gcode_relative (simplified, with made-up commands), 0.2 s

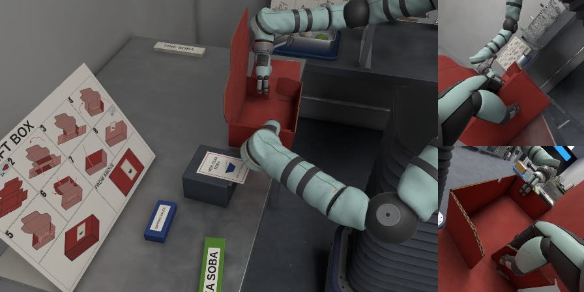R 545 -102 836, -6 0 -100, -5 100 0, 0, tips 13 30 103, 17 40 104, 3 39 103. L 475 134 845, 5 -44 -90, -6 89 -44, 10, tips 16 -41 100, 18 -63 105, 4 -64 106. Base. Camera 366 947 1556, 22 -71 -67, -96 -29 -1

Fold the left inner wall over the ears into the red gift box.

T2 G91 G1 X-0.1 Y0.8 Z-0.4 A-3.3 B-0.3 C0.3 S0.0
